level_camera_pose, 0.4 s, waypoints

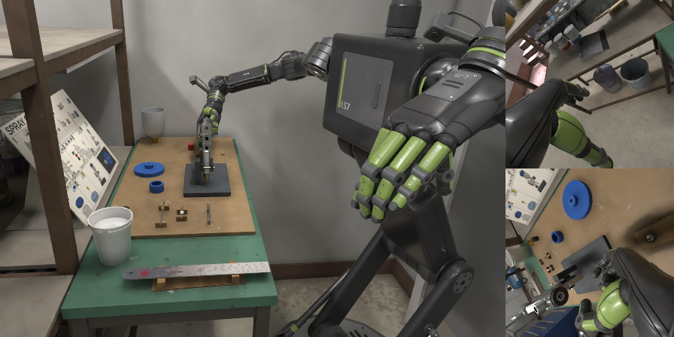R -133 378 1197, 24 8 -97, -49 87 -5, 22, tips 17 21 107, 17 73 108, 6 44 74, -10 40 65, -22 40 59. L 177 181 365, 0 100 0, 92 0 39, 96, tips 15 12 123, 21 -106 124, 4 -106 125, -13 -107 122, -28 -104 102. Base. Camera 534, 2 40 92, 100 -4 0
R467595549524508403451587495022t500500500i500500500m500500500r500500500l500500500 L544545341500600500592500539096t500500500i500500500m500500500r500500500l500500500 B500500500

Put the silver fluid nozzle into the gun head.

R467598555517526405488596524023l500499501
